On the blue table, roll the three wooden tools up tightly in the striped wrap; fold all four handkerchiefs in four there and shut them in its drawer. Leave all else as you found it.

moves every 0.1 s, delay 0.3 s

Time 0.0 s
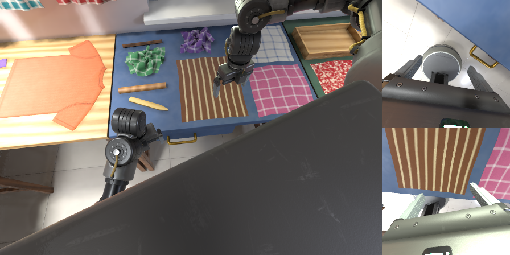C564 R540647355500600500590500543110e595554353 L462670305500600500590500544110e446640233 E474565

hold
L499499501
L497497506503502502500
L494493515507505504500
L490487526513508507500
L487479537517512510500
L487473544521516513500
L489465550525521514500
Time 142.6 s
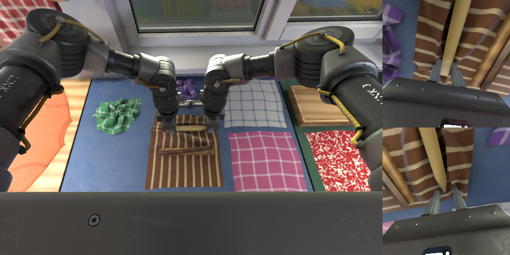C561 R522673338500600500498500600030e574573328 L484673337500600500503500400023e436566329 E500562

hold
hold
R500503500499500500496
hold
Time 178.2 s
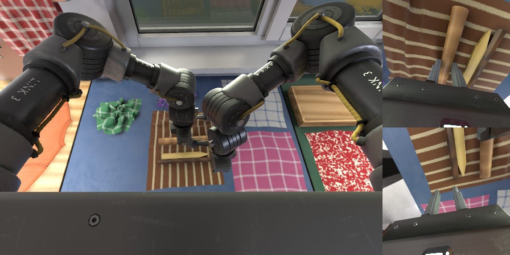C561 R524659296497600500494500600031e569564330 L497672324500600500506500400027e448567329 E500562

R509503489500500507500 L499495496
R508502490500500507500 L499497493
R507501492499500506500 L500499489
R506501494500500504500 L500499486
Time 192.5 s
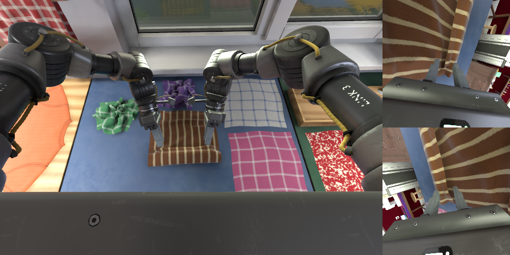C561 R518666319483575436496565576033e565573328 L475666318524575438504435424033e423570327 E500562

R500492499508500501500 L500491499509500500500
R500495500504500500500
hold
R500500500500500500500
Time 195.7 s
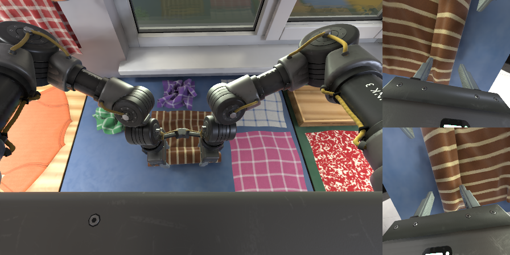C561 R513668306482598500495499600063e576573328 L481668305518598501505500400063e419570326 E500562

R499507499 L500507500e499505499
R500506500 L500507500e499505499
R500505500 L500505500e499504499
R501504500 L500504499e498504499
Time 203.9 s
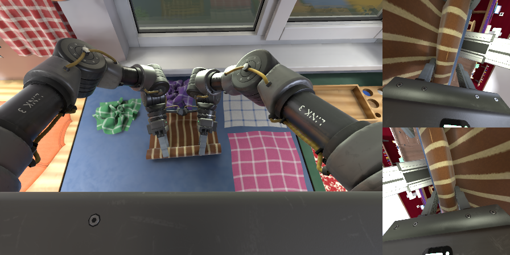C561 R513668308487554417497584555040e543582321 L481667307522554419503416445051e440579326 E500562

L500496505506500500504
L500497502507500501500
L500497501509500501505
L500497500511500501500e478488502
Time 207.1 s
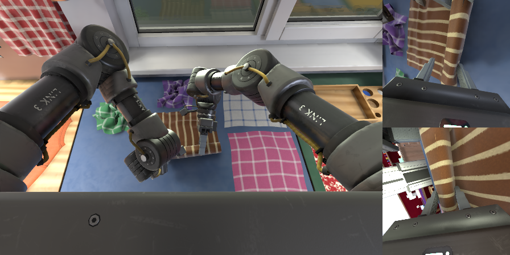C561 R513668309487554417498584555040e543582321 L481666311515586549504549413052e454572327 E500562

L500502498500500500497
hold
L500500500500500500497
hold
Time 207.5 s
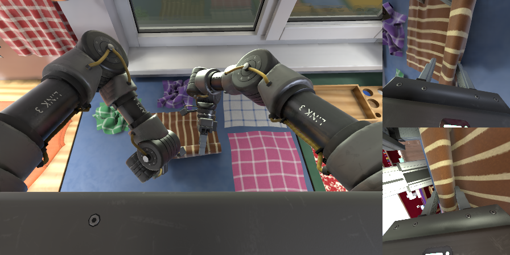C561 R513668309487554417498584555040e543582321 L481669312515585550504550414046e453575326 E500562

L500500500500500500497
hold
L500500500500500500497
L500500500
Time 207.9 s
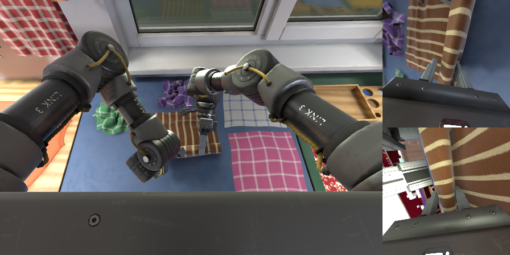C561 R513668308487554417498584555040e543582321 L481669312515585550504550414040e453575326 E500562

L500500500500500500497
hold
L500500500500500500497
hold
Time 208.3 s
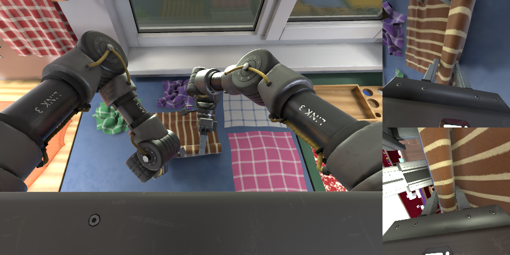C561 R513668309487554417498584555040e543582321 L481669312515585550504550413035e453575326 E500562

L500500500500500500497
hold
R500500500499500500497 L500500500500500500497
hold
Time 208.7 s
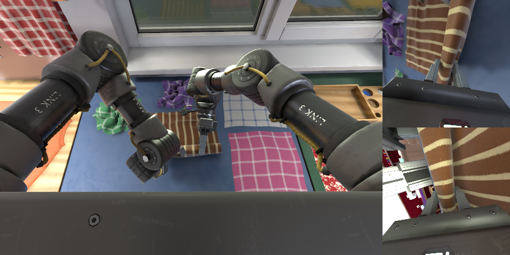C561 R513668309487554417498584555040e543582321 L481669312515585550504550413030e452575326 E500562

R500500500500500500497 L500500500500500500497
hold
hold
hold
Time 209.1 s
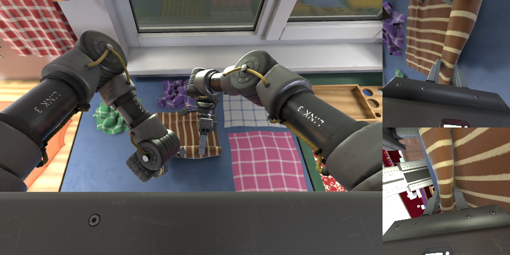C561 R513668309487554416498584554033e542582321 L481669312515585550504550413027e452575326 E500562

hold
hold
hold
hold
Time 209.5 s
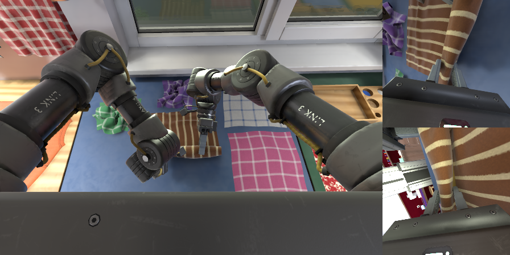C561 R513668309487554417498584555033e543582321 L481669312515585550504550413026e452575326 E500562

hold
hold
R500498499500500501518
R500497498
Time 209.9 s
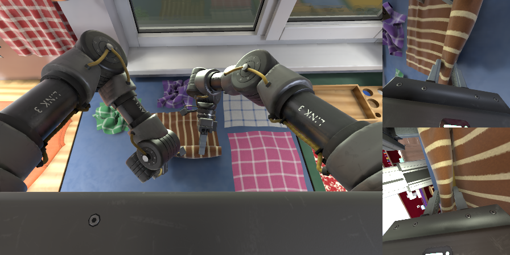C561 R513668309487554417498584555033e543582321 L481669312515585550504550413026e452575326 E500562

R500497499
R500498500
R500499503 L500501500500500500497
R500498505501500500500
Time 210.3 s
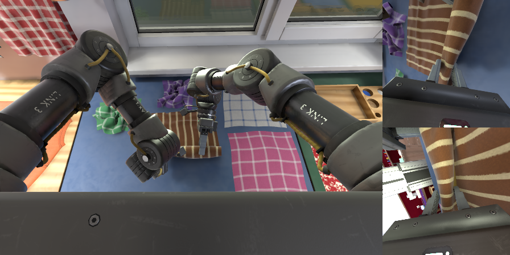C561 R513667308487554417497584555044e544582322 L481669312515585550504550413026e452575326 E500562

R500496506503500500500
R500495507505500500500 L500500499500500500497
R500496506505500500500
R500497505505500500504 L500501499500499500497
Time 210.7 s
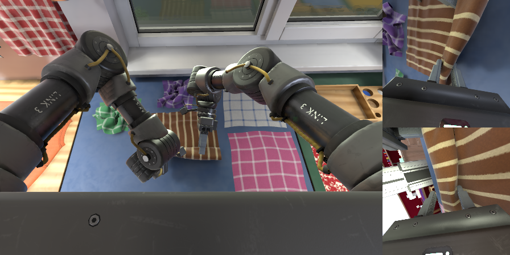C561 R513666309487555417497583555051e544581322 L481669312515585550504550414023e452575326 E500562

R500497502507500501500
R500497501509500501505 L500501499499500500497
R501497501511500501500
R500497501513499500500 L500501500
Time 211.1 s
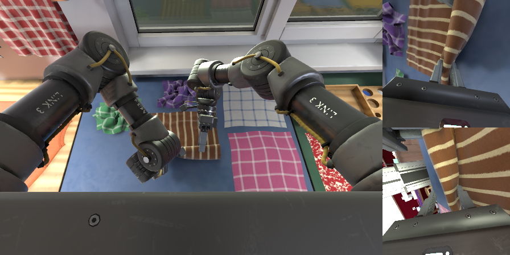C561 R512665312487560421497579561055e547579324 L481669312515585551505551414019e453575326 E500562

R500497501515500501500
R499497500517500501504
R500498500518500501500
R499498500519500501500
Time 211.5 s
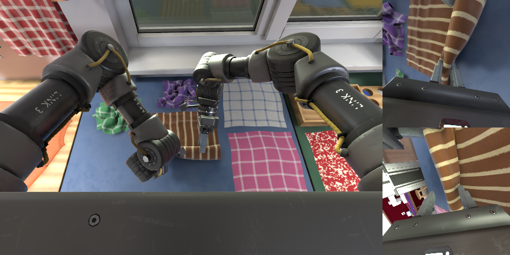C561 R513664312487572432496568573056e560576327 L481669312515585550504550414018e453575326 E500562

R500499500519500501500
R500499500519500502504
R500499501518500502500
R500500500518500501500e508493501
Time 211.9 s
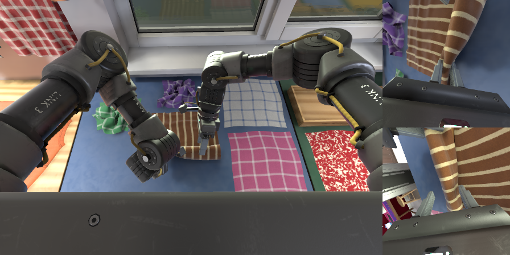C561 R512663312486587452495548588060e573574328 L481669312515585550504550414018e452575326 E500562

R500501500518500501500
R500501499519500501500
R500501500519500501500
R500501499520500501497
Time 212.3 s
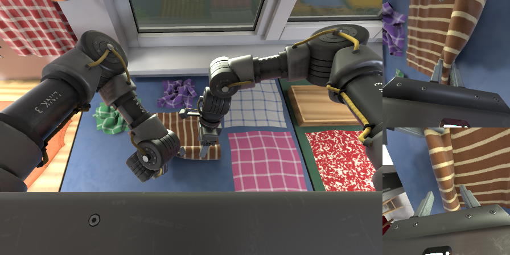C561 R512663312484596476495524597064e579572328 L481669312515585550504550414018e452575326 E500562

R500501499521500501500
R500501498521500501500
R500501499520500501500
R499502499519500501500
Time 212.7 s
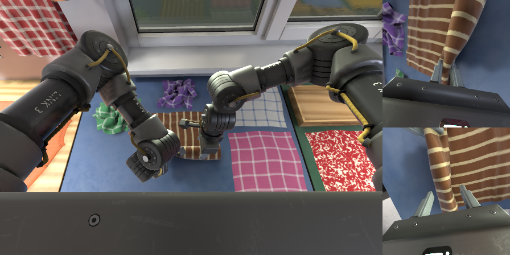C561 R512663312483598502495497600062e579572328 L481669312515585550504550414018e452575326 E500562

R500501500518500501500
R500501499516500501500e467506498
R500502499513500501497e466502498
R499503500509500500500
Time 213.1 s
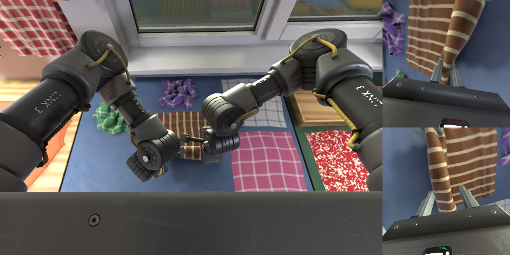C561 R512664311481594528495470595061e572575328 L481669312515585550504550414018e452575326 E500562

R499504502507500500500
R500505504505500500497e488504498
R500507505504500500500
R501508507503500500497
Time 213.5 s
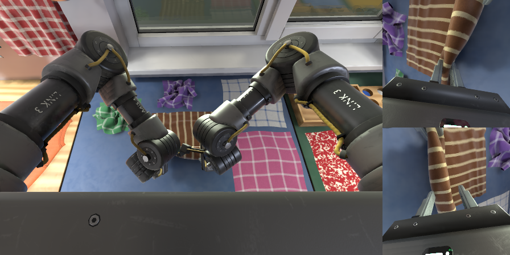C561 R512665311480588543495455589058e560576327 L481669312515585550504550414018e453575326 E500562

R500508505 L500501499500500500500
R500506504501500500497
R500504501
R500502499500500500497
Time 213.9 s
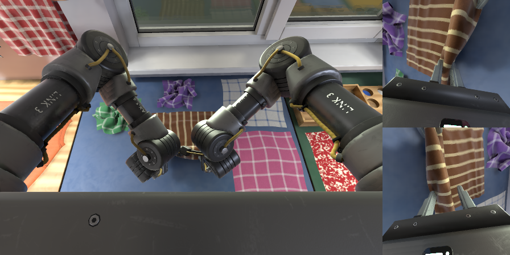C561 R513667313480586548495451587052e558578326 L481668312515585550504550414018e453575326 E500562

hold
R499500500500500500497
hold
R500500500500500500497
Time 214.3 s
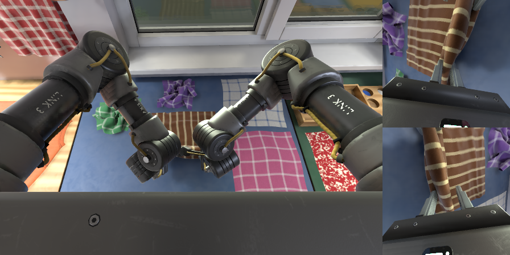C561 R513669313480585548496450587046e559580326 L481668312515585551504550414018e453575326 E500562

hold
R500500500500500500497
hold
R500500500500500500497
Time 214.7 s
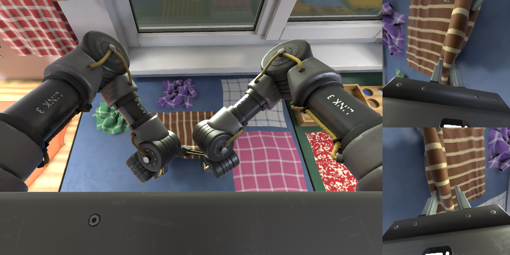C561 R512669313480585548496450587040e559580325 L481668312515585551504551414018e453575326 E500562

hold
R500500500500500500497
hold
R500500500500500500497
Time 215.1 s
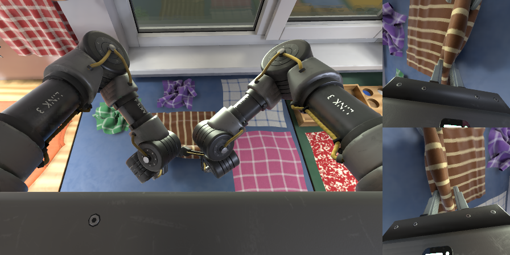C561 R512669313480585548496450587034e559580325 L481668312515585551504551414018e453575326 E500562

hold
R500500500500500500497
hold
R500500500500500500497
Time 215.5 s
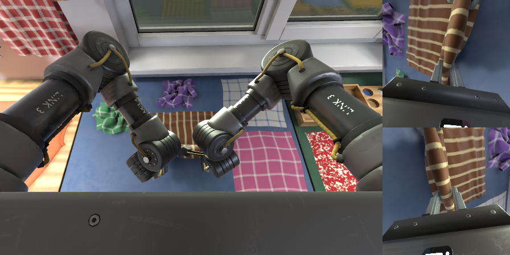C561 R512669313480585548496450587028e559580325 L481668312515585551504551414018e453575326 E500562

hold
R500501500500500500497
hold
R499501499500500500497
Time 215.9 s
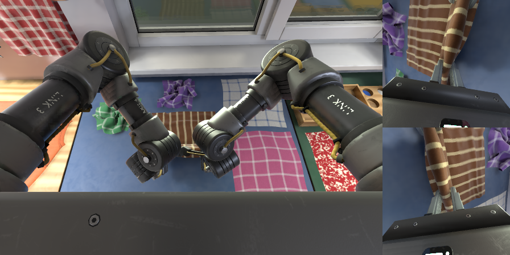C561 R512669313480585548496450586022e559580326 L481668312515585551504551414018e454575326 E500562

hold
R500502499499500500497
hold
hold
